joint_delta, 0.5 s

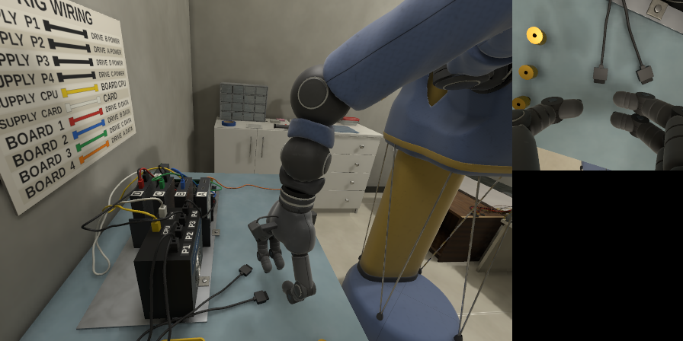R joints 112 21 119 107 48 8 -56, 457 -804 844, 2 -5 -100, -94 -34 0, 36, tips 0 -30 158, 15 29 160, -15 28 160. Torso joints 685. Base. Camera 787 -902 1231, -91 9 -41, 7 100 7

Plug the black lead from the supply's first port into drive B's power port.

R475524526473487484505498t500501500i500499500m500499500 T499 B500500500
